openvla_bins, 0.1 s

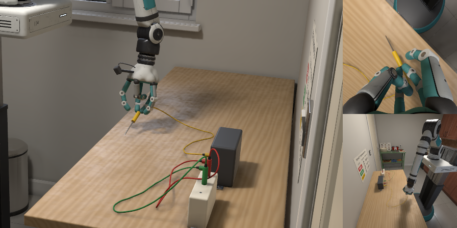R -109 -19 1897, -16 98 11, 39 -4 92, 19, tips 0 28 100, 33 -11 147, 8 9 149, -9 9 148, -33 -11 147. Camera 658, 6 -95 -31

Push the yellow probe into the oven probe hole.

130 120 121 132 132 132 7 128 128 128 128 128 128 128 128 128 128 128 128 128 128 128
